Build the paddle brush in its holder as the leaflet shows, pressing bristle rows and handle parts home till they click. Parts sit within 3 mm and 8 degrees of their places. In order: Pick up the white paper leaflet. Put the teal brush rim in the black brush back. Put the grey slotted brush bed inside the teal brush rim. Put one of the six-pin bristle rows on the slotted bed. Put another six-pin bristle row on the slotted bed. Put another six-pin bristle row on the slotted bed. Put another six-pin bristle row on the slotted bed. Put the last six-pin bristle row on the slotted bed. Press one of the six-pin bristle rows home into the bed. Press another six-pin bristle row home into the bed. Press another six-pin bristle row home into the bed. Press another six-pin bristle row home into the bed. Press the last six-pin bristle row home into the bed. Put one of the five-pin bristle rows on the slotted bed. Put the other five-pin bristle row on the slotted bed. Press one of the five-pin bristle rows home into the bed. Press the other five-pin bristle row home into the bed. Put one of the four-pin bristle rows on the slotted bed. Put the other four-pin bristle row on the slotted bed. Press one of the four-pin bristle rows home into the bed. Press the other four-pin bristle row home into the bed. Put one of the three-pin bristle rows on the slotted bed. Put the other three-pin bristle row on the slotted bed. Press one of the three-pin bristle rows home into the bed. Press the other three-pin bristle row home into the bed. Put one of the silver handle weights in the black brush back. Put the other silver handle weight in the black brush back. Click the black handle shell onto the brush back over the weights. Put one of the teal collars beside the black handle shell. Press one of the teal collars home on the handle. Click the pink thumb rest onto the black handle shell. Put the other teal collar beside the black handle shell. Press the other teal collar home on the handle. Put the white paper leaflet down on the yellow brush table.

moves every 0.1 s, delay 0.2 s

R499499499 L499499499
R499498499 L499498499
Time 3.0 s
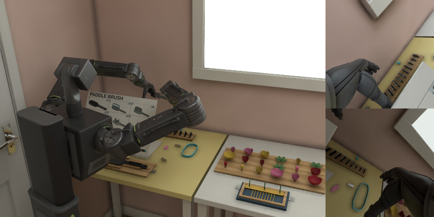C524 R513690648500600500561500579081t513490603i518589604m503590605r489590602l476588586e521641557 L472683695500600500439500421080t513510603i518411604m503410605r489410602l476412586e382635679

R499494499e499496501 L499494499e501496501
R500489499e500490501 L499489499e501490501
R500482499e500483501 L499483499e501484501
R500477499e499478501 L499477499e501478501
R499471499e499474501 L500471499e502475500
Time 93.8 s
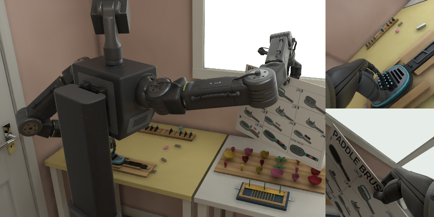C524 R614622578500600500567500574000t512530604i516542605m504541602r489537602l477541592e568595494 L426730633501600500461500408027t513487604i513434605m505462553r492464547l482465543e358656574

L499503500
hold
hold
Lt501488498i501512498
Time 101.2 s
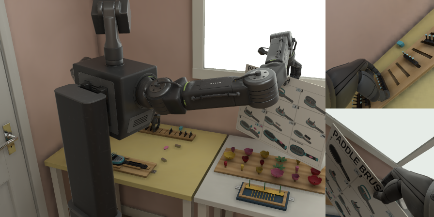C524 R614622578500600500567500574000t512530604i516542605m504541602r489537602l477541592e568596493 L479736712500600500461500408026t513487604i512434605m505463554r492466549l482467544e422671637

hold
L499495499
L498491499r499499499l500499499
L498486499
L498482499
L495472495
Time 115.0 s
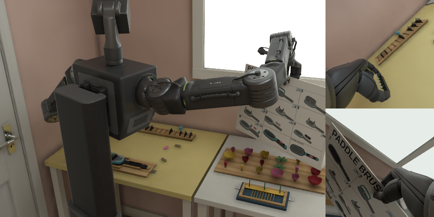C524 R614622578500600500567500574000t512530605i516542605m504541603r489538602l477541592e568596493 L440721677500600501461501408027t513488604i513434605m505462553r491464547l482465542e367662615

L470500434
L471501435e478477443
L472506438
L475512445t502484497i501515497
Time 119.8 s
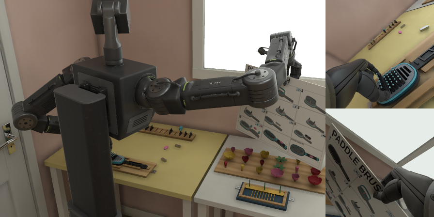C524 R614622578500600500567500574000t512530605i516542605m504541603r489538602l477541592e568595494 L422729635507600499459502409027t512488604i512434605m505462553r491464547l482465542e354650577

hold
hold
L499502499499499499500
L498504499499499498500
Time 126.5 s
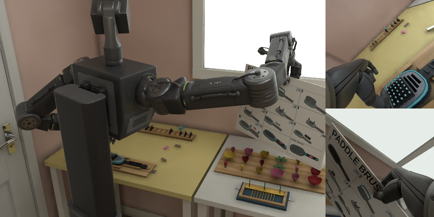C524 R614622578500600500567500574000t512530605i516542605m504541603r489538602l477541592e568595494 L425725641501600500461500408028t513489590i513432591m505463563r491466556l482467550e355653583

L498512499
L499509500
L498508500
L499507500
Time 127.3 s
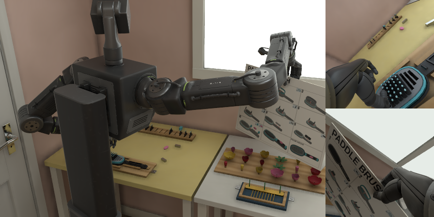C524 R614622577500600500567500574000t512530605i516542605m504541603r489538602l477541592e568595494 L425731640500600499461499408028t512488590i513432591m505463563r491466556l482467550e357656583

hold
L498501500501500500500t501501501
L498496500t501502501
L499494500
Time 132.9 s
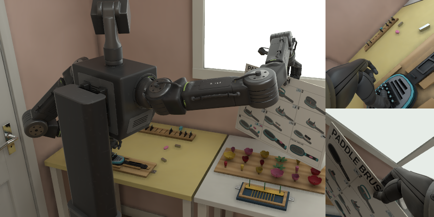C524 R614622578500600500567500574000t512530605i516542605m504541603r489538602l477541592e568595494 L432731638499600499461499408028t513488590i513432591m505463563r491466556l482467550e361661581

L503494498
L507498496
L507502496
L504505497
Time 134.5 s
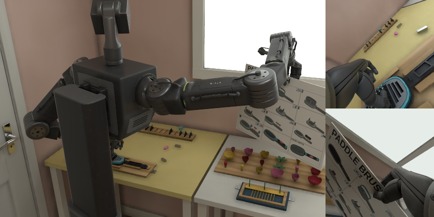C524 R614622578500600500567500574000t512530605i516542605m504541603r489538602l477541592e568595494 L434731637499600499461499408028t513488590i513432591m505463563r491466556l482467550e363662580

L498482500e493493504
L499477499e491491506
L499480500e493492506
hold
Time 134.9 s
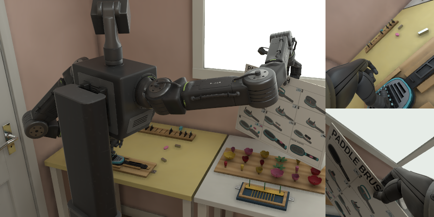C524 R614622578500600500567500574000t512530605i516542605m504541603r489538602l477541592e568595494 L434727637499600500461500408028t513489590i513432591m505463563r491466556l482467550e362661580

L499496500
hold
hold
hold
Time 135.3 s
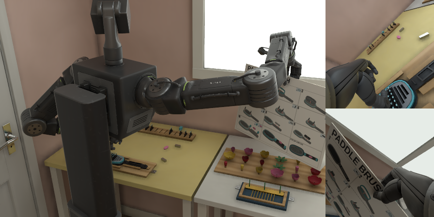C524 R614622578500600500567500574000t512530605i516542605m504541603r489538602l477541592e568595494 L434723637499600500461500408028t513489590i513432591m505463563r491466556l482467550e360659581

Lt500500501i500499502
Lt501504506i499495508
Lt501510512i499487513
Lt500517512i500483510
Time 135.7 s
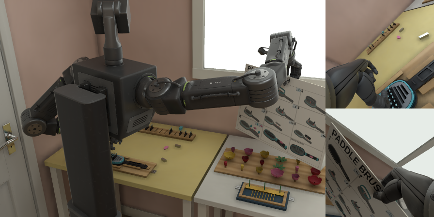C524 R614622578500600500567500574000t512530605i516542605m504541603r489538602l477541592e568595494 L434723637499600500461500408029t513489591i513431593m505463563r491466556l482467550e360659581

Lt498517506
Lt499510501
Lt499504499i500498499
Lt500502499
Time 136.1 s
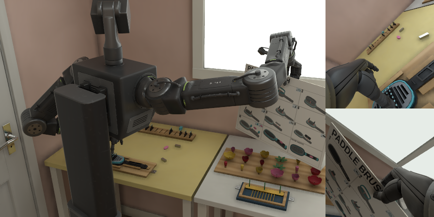C524 R614622578500600500567500574000t512530605i516542605m504541603r489538602l477541592e568595494 L434723637499600500461500408057t513508604i512413604m505463563r491466556l482467550e360659581

Li500498499
L504500506t500495501i500505501
L515500516t500489501i500510500
L527500529t500484501i500510500
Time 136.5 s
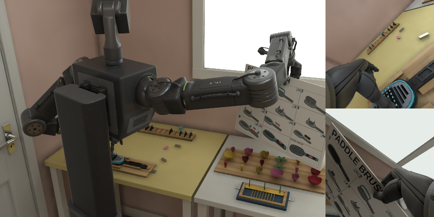C524 R614622578500600500567500574000t512530605i516542605m504541603r489538602l477541592e568595494 L434723637499600500461500408058t513510603i512415605m505463563r491466556l482467550e360659581

L539500540t499487500
L546500547t499495500
L549500549t500498500i500499500
L550499550t500494500i500505500m500500499r500500499l501500499e550528547
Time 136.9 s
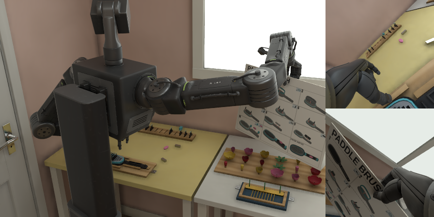C524 R614622578501600500567500574000t512530605i516542605m504541603r489538602l477541592e568595494 L443723646499600500461500408036t512494604i513426606m505463563r491466556l482467550e366666588

L550499550t500498500i500501500r500501500l501500500e552522546
L550499551t500497500i500502500
L550499551t500501500
L551499551i500501500m500500501
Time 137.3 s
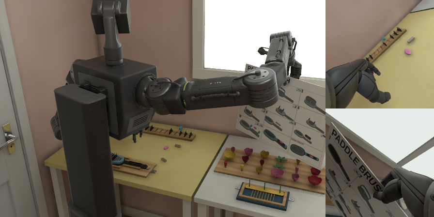C524 R614622578501600500567500574000t512530605i516542605m504541603r489538602l477541592e568595494 L460724663499600500461499408032t512491604i513429606m505463562r491466555l482467550e382676603

L551499551
L551499550r500499500
L551499550
L550500550
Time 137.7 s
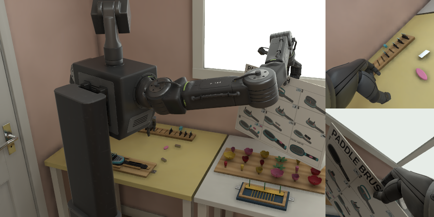C524 R614622578501600500567500574000t512530605i516542605m504541603r489538602l477541592e568595493 L477724680499600499461499408032t512491604i513429606m505463563r491467556l482467550e401680617

L550500550
L543505543
L531513531
L518517518
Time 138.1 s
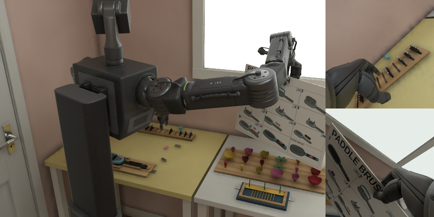C524 R614622578501600500567500574000t512530605i516542605m504541603r489538602l477541592e568595493 L494724697499600499461499408032t512492604i513429606m505463563r491466556l482467550e422676628

hold
hold
hold
hold
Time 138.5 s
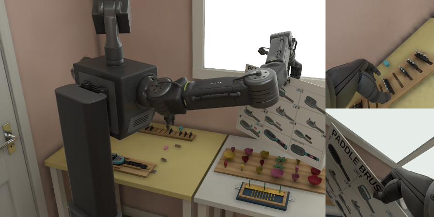C524 R614622578500600500567500574000t512530605i516542605m504541603r489538602l477541592e568595493 L500729703499600500461499408032t512492604i513429606m505463563r491466556l482467550e434671633

hold
L499500500
hold
hold
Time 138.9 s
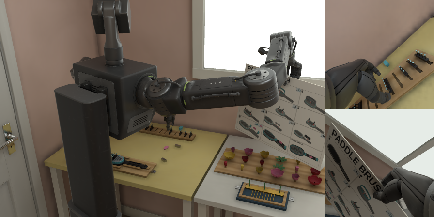C524 R614622578500600500567500574000t512530605i516542605m504541603r489538602l477541592e568595493 L500729703499600500461500408032t512492604i513429606m505463563r491466556l482467550e434671633

hold
hold
hold
L498506500500500499500
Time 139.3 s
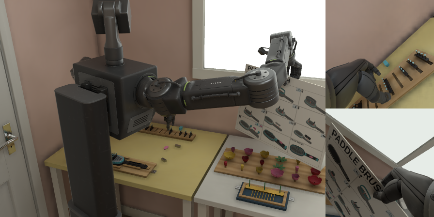C524 R614622578500600500567500574000t512530605i516542605m504541603r489538602l477541592e568595493 L500729703499600500461500408032t512492604i513429606m505463563r491466556l482467550e435671633

L497512500500501499500
L497518500
L498519500
L498514500
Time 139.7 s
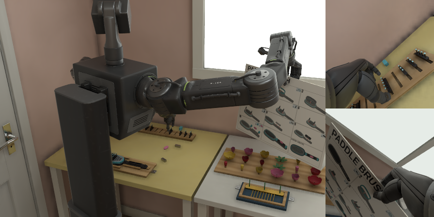C524 R614622578500600500567500574000t512530605i516542605m504541603r489538602l477541592e568595493 L500731703500600500461500408032t512492604i513429606m505463563r491466556l482467550e435671633

hold
L498502499
Lt500497500i500502500
Lt500492500i500507500
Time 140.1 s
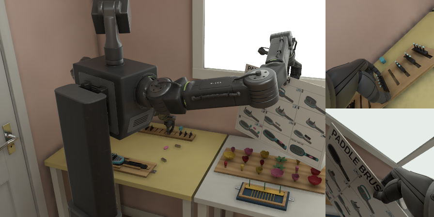C524 R614622578500600500567500574000t512530605i516542605m504541603r489538602l477541592e568595493 L500736703500600500460500408032t512492604i513429606m505463563r491466556l482467550e437671633

Lt500488500i500511500
Lt500496500i500506500
Lt501495499i501505499m500500499r500500499l500500499
Lt501490498i501511498m500500497r500500497l500500498
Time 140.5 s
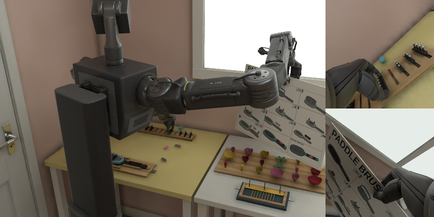C524 R614622578500600500567500574000t512530605i516542605m504541603r489538602l477541592e568595493 L500736703500600500460500408022t512484605i512436606m505463563r491466556l482467550e437671633

Lt501485497i501514497
Lm500500497l501500498
Lt501484497i502515497m500500497r500500498l501500498
Lr500500498
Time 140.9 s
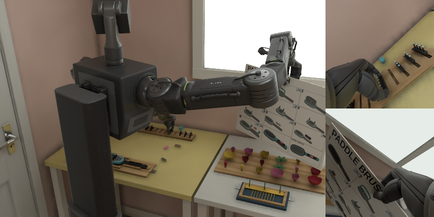C524 R614622578500600500567500574000t512530605i516542605m504541603r489538602l477541592e568595493 L500736703500600500460500408021t513484604i512437605m505463560r492466553l482467549e437671633

Lm500500497r500500498l500500498
hold
Lt501485497m500500497r500500498l500500498
L498497500
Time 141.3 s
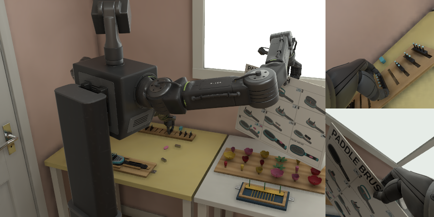C524 R614622578500600500567500574000t512530605i516542605m504541603r489538602l477541592e568595493 L500736703500600500460500408020t513483604i513437605m505463556r492466551l482467546e437671633

L498494500
L498490500m500499498r500499498l500499499
L498485500
L497477498
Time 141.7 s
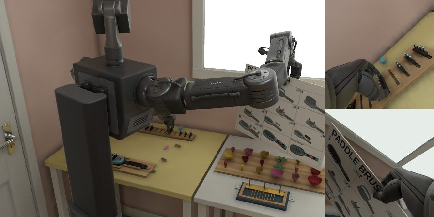C524 R614622578500600500567500574000t512530605i516542605m504541603r489538602l477541592e568595493 L500735703500600500460500408020t513483604i513437605m505463554r492466549l482467545e436671633

L494467495
L486465485r500499499l500499499e472509497
L474471472
L463481460
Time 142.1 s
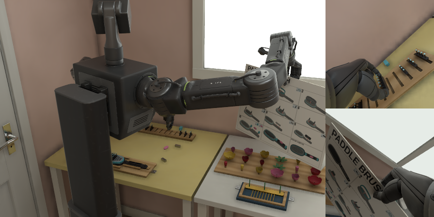C524 R614622578500600500567500574000t512530605i516542605m504541603r489538602l477541592e568595493 L499727703500600500460500408021t513483604i513437605m505462553r492465548l482466544e433672633

L456491453
L454496450
L453500449
L453501449
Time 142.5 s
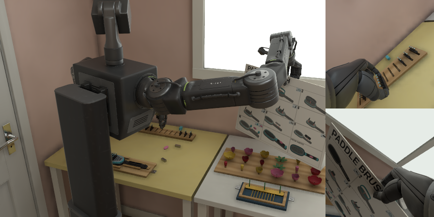C524 R614622578500600500567500574000t512530605i516542605m504541603r489538602l477541592e568596493 L488721690500600501460501408021t513483604i513437605m505462553r492465547l482465543e418677627

L453501449
L453500449
L453500449e448492466
L453501449499499501500e449487465
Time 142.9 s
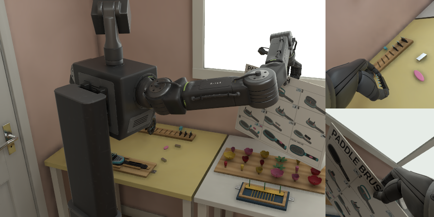C524 R614622578500600500567500574000t512530605i516542605m504541603r489538602l477541592e568596493 L474721674501600501460501408021t513483604i513437605m505462553r492465547l482465543e400680616

L453501449
L453501449
L453501449
L453501449
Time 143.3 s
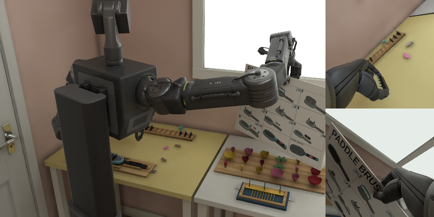C524 R614622578500600500567500574000t512530605i516542605m504541603r489538602l477541592e568595493 L459721657500600500461500408021t513483604i513437605m505462553r492465547l482465543e383677604

L453501449
L455504452e462465457
L459510456e470467460
L468517465e481475468
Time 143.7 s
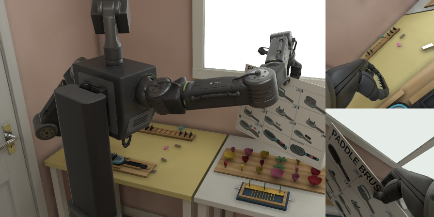C524 R614622578500600500567500574000t512530605i516542605m504541603r489538602l477541592e568595494 L444721641500600500461500408021t513483604i513437605m505462553r492465547l482465543e368668589

L480522478
L489520489
L495513495
L497506498
